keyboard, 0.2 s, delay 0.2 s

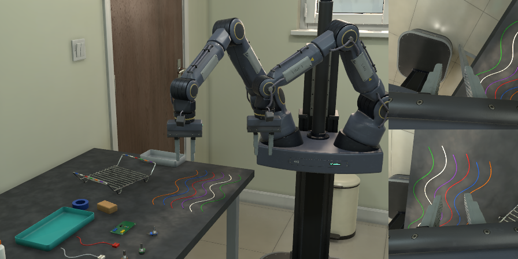R -34 521 1511, 0 100 1, -100 0 3, 36. L 230 530 1588, 0 100 0, -100 0 4, 36. Camera 677, 0 27 96, 100 1 0

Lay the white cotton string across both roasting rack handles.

R> d1 f5 s5 x3 L> a7 f3 w10 q1 x3
